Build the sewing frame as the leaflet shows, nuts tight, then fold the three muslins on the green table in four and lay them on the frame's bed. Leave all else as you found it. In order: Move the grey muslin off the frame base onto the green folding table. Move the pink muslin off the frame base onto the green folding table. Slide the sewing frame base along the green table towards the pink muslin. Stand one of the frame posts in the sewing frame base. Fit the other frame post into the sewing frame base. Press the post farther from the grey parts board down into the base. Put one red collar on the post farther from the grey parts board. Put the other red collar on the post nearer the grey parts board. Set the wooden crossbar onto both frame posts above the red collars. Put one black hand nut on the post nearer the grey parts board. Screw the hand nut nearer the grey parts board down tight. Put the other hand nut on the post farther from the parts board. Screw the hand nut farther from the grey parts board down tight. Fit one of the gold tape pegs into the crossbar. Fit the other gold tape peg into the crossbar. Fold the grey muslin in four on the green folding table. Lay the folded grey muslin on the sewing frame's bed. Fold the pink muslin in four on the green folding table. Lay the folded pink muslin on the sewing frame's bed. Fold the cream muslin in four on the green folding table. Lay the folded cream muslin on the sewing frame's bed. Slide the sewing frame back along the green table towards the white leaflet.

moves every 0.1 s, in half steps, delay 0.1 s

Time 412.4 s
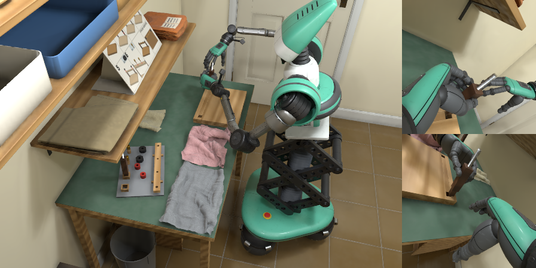C543 R525801723488598488430483431096t515488623i521604625m504607625r488607621l472604602e626754725 L516790690525523594596505473018t515473625i526441626m505440626r488439622l473445609e548791556

hold
hold
Lt504464485
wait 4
Lt505464485i494521490
hold
hold
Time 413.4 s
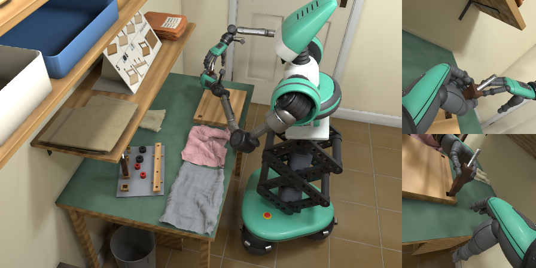C543 R525801723488598488430483431096t515488623i521604625m504607625r488607621l472604602e626754725 L516790690525523594596505473018t515473625i526441626m505440626r488439622l473445609e548791556

hold
hold
Lt506463485i494522490
hold
hold
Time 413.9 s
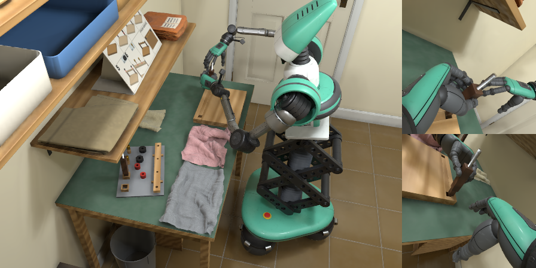C543 R525801723488598488430483431096t515488623i521604625m504607625r488607621l472604602e626754725 L516790690525523594596505473018t515473625i520440626m505440625r488441621l473445609e548791556

Li503522491r500502499
hold
hold
Li498524489r500501500
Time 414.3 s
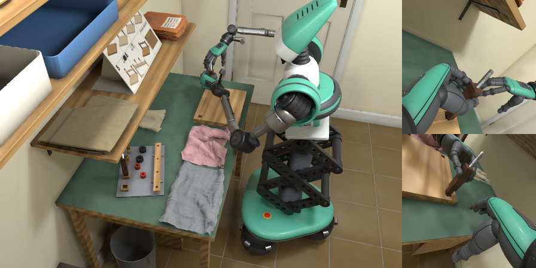C543 R525801723488598488430483431096t515488623i521604625m504607625r488607621l472604602e626754725 L516790690525523594596505473018t517473625i523439626m505440625r488442620l473445609e548791556

hold
hold
hold
Lt502465485r500502499
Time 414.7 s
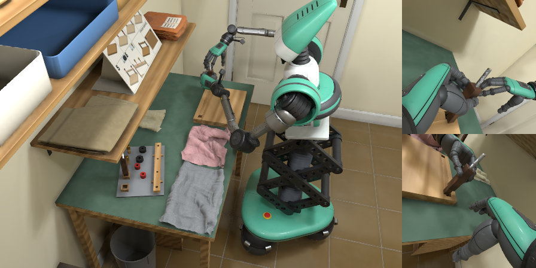C543 R525801723488598488430483431096t515488623i521604625m504607625r488607621l472604602e626754725 L516790690525523594596505473017t517472625i518439626m504440625r488443620l473445609e548791556

hold
hold
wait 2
Lt502465485m500507497r500501500
hold
